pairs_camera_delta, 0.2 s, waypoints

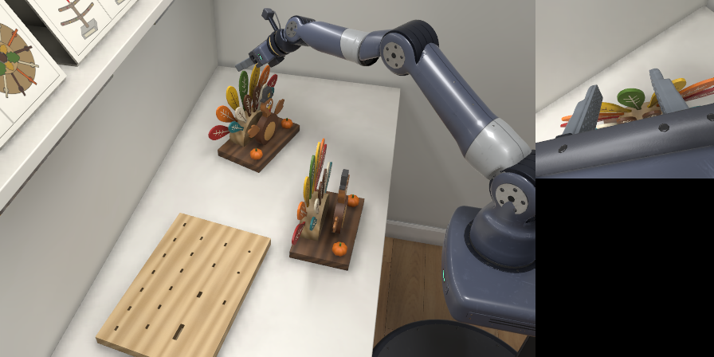R -58 -332 1568, -65 19 73, 54 -57 62, 60. Base. Camera 1096, 0 -74 -68

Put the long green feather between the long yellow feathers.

position x=+33 y=-18 z=-27 rotation rx=-0.1 ry=+0.0 rz=-0.1 grip=+2 | base forward=+0 left=+0 turn_left=+0.0
